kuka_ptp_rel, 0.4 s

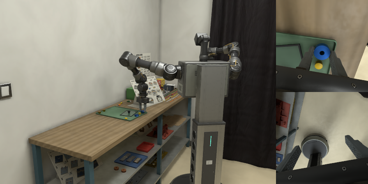R joints 123 28 -122 90 -75 29 148, 569 -273 256, 0 0 -100, 0 -100 0, 110. L joints -49 119 3 135 -40 -17 -82, 288 447 31, 0 0 -100, -69 -72 0, 39. Torso joints 760. Base. Camera -1678 682 612, 97 -10 -20, -10 -100 0

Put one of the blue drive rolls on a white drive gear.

R: PTP_REL {A1 -0.08, A2 -0.18, A3 -0.05, A4 -0.27, A5 -0.01, A6 0.08, A7 -0.10}
L: PTP_REL {A1 27.31, A2 2.01, A3 -13.41, A4 -0.55, A5 -5.79, A6 15.92, A7 14.08}
L: GRIP(1.1)
